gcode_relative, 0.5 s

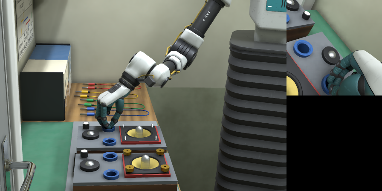R 485 -497 120, 5 -5 -100, 66 -75 7, 0, tips 15 42 122, 22 52 123, 6 53 122, -10 40 66, -21 39 59. Base. Camera 1743 -95 697, -92 -21 -34, -24 97 4

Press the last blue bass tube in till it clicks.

G91 G1 X4.9 Y-3.9 Z32.2
M100 (thumb) 0.7 18.2 -4.1
M100 (index) -2.6 -13.8 -3.3
M100 (middle) 0.3 -13.6 -4.6
M100 (ring) 0.1 -0.2 -2.3
M100 (little) 0.2 -0.1 -2.7
